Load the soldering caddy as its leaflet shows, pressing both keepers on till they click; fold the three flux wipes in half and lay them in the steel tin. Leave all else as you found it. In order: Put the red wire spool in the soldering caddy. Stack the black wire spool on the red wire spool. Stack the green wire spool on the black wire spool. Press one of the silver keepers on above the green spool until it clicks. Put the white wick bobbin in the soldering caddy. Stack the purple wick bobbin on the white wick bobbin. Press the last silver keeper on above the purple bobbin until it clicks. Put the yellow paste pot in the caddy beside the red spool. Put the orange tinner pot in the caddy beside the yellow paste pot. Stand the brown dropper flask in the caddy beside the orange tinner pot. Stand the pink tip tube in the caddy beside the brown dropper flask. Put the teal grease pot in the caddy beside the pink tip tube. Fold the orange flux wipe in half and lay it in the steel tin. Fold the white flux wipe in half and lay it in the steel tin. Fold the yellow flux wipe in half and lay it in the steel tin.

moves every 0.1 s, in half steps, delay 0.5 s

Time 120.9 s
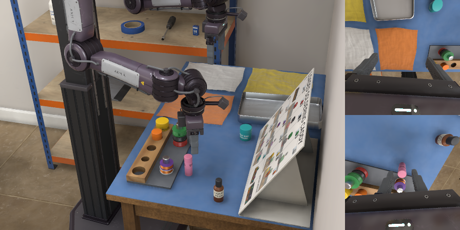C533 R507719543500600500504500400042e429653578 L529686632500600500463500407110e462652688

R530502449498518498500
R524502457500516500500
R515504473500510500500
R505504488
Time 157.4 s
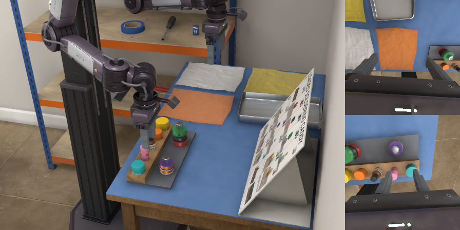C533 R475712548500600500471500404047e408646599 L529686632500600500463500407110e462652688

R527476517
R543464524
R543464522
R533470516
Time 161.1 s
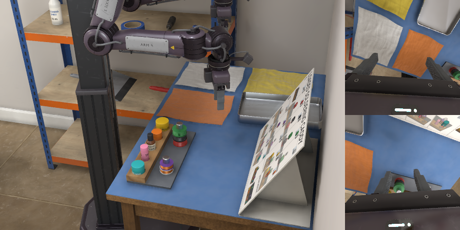C533 R528702580500600501509501400050e439647593 L538686668500600500500500400110e455652695

R498532500e502540504 L498534500e502540498
R498516500e502532506 L498516500e504532496
Re502514504
hold
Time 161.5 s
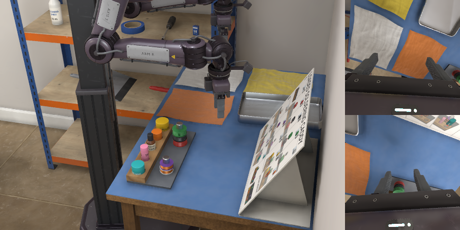C533 R528711580500600500509500400050e440654593 L538695668500600500500500400110e455659695

hold
hold
R498500508500502500500 L490504500500502500497
R499502518500504500500 L480508499500502500490
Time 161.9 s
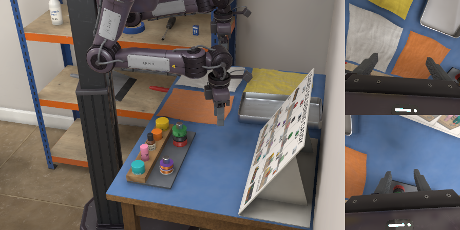C533 R528717580500600501509501400050e440662593 L538701668500600500500500400110e455667695

R500504532500508500500 L466514498500506500500
R498504546500512500500 L454518498500508500481
R499504556500516500500 L444522497500510500500
R499506560500516500500 L438524495500510500489
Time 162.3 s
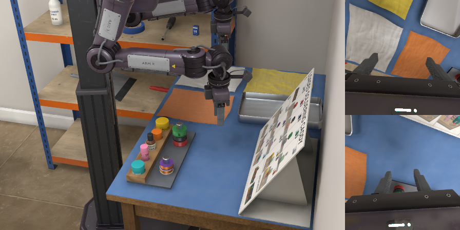C533 R528717580500600501509501400050e440662593 L538701668500600500500500400110e455667695

R501506562500516500500 L438526497500510500500
R503506562500516500497 L438526497500510500491
R503508562500516500500 L440524495500510500500
R501512560500514500500 L440524495498510500491
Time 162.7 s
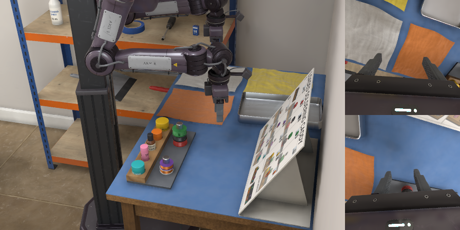C533 R528718588500600500501500400050e439662589 L530704667500600500495500400091e449666698

R499518558500512500500 L440526495498510500500
R499522556502510500500 L440528493500510500494
R501526556502510498500 L447532489500510500500
R501528556500510500500 L455538482500510500496
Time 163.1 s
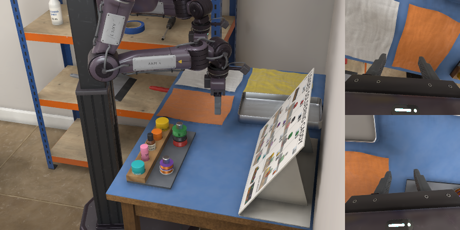C533 R529720601500600500489500401050e441663581 L516710666500600500488500401073e438662706

R501528554500508500500 L465544476500508500500
R501530554502508500500 L469548471500508500496
R500530552502508500500 L470550469500508500500
R498528552500508500500 L470550469498508500497
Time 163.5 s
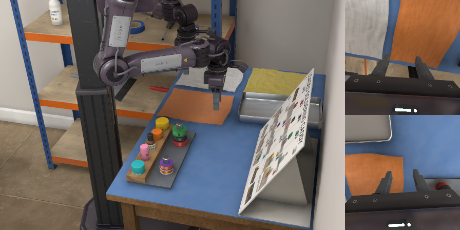C533 R529724614500600500480500402047e447665577 L504716665500600500480500402058e432657718

R498526550500508498500 L473546471498508500500
R498522544502506498500 L477540473500508500500
R498516532502504500500 L483530481500506500500
R499510520500504500500 L487518487
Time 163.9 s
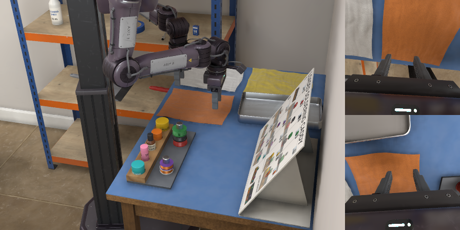C533 R530731626500600500473500404047e454666576 L496726660500600500473500404050e439656728

L492508492
hold
hold
hold
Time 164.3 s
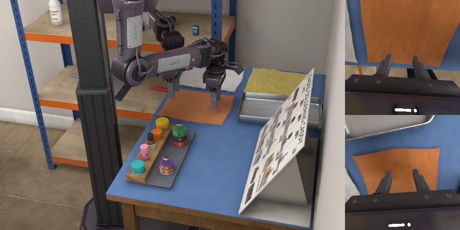C533 R530737637500600500468500405047e460667579 L491736654500600500468500405047e449658730

hold
hold
hold
R498500498 L498498498
hold
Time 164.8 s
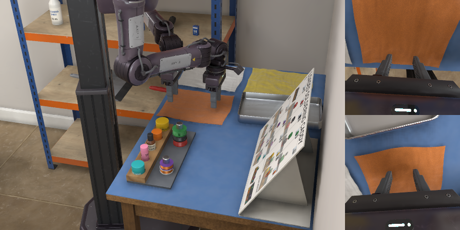C533 R530738638500600500467500406047e462668580 L490738653500600500467500406047e451659730

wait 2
R498502500 L498502498
R498504500 L498504498
R500508500 L498510500
R500512498 L498514500
R498514498 L498516500
R498516500 L498516498
R498516500 L498516498
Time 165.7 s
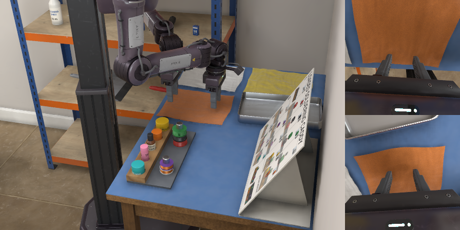C533 R530738638500600500467500406047e462668580 L490738652500600500467500406047e451659730

R498514498 L498514500
R498510498 L498510500
L498506500500500500497
R498506498500500500497 L498506500500502500496
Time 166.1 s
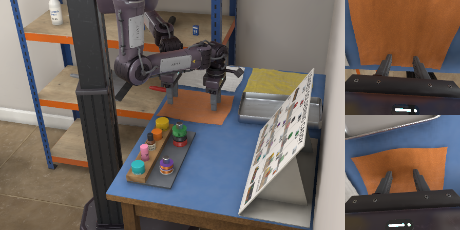C533 R530741638500600500467500406047e462668581 L490741653500600500467500406047e452659730

L498506500500502500509
hold
hold
hold
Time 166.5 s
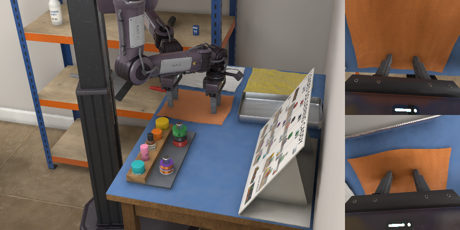C533 R530743638500600500467500406047e463668581 L490743652500600500467500406047e452659729

hold
hold
R498504498500500500496 L498506500500500500495
R498502498 L498504500
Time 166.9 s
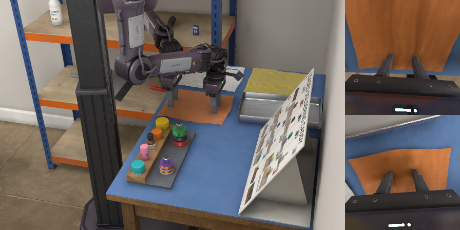C533 R530743638500600500467500406045e463668581 L490743652500600500467500406044e453659729

R498502498500500500494 L498504500500500500494
hold
R498502498500500500497 L498504500500500500494
hold
L498504500500500500497
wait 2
